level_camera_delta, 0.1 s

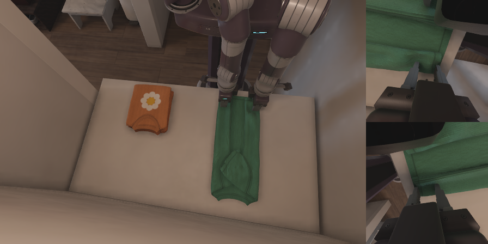R 94 894 420, 1 100 -1, -14 -1 -99, 40. L 226 895 397, 0 100 0, 15 0 99, 40. Base. Camera 916, -9 94 34, 100 9 0

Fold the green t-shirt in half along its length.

R500501500 L500501500 B500500500
